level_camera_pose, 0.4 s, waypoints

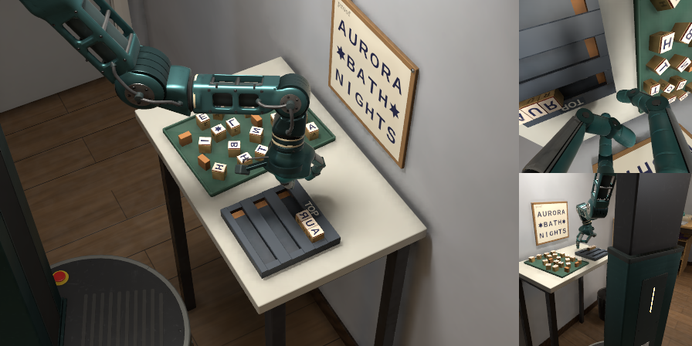R 41 1296 1143, 12 93 34, 27 -36 89, 40, tips 0 30 106, 24 14 152, -23 14 152. Base. Camera 1357, -2 74 67, 100 2 0
R510824536512593534527464589040t500500500i500500500m500500500 B500500500

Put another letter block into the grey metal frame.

R505824559539590519580457541040
